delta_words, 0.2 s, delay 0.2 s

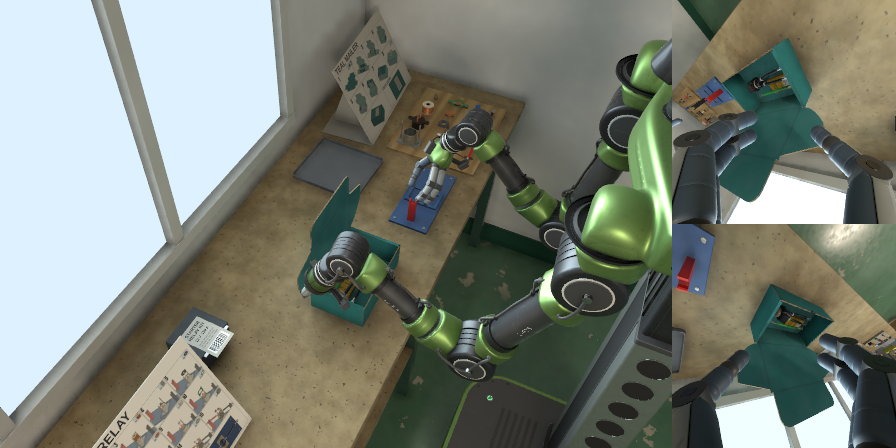R 217 1198 1193, -47 81 -36, 20 -29 -93, 76, tips 0 -48 146, 12 46 147, -12 45 147. L -21 1201 896, 7 83 55, -84 35 -41, 59, tips 0 38 146, 12 -37 146, -12 -38 147. Base. Camera 2243, 0 75 67, 100 0 0

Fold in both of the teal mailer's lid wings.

R left 41 down 2 away 17 tipnear 1 tipright 3 close 12t500508499i500492499m500493500 L left 69 down 4 away 39 tipnear 2 tipright 4 open 1t500500500i500500500m500500500 B500500500
